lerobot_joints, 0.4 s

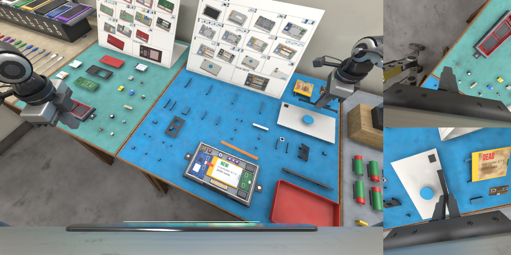R joints 79 56 -104 62 -85 67 -57, 496 -453 57, 0 -1 -100, 89 -46 0, 9. L joints 89 74 -107 113 82 -73 -50, 374 340 112, 0 0 -100, 100 0 0, 0. Torso joints 463. Base. Head 0 58. Camera 109 0 519, 53 0 -85, 0 -100 0
{"right_j1.pos": 79.2, "right_j2.pos": 55.8, "right_j3.pos": -103.6, "right_j4.pos": 61.8, "right_j5.pos": -85.1, "right_j6.pos": 67.2, "right_j7.pos": -56.9, "right_grip.pos": 8, "left_j1.pos": 88.9, "left_j2.pos": 74.0, "left_j3.pos": -107.3, "left_j4.pos": 113.1, "left_j5.pos": 82.1, "left_j6.pos": -73.2, "left_j7.pos": -49.8, "left_grip.pos": 0, "t1.pos": 462.7, "forward.pos": 0.0, "left.pos": 0.0, "turn_left.pos": 0.0, "pan.pos": 0.0, "tilt.pos": 58.1}

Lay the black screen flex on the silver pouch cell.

{"right_j1.pos": 82.0, "right_j2.pos": 64.9, "right_j3.pos": -105.8, "right_j4.pos": 92.8, "right_j5.pos": -95.1, "right_j6.pos": 67.5, "right_j7.pos": -41.0, "right_grip.pos": 7, "left_j1.pos": 88.8, "left_j2.pos": 73.9, "left_j3.pos": -107.3, "left_j4.pos": 113.0, "left_j5.pos": 82.1, "left_j6.pos": -73.1, "left_j7.pos": -49.9, "left_grip.pos": 0, "t1.pos": 462.9, "forward.pos": 0.0, "left.pos": 0.0, "turn_left.pos": 0.0, "pan.pos": 0.0, "tilt.pos": 57.9}
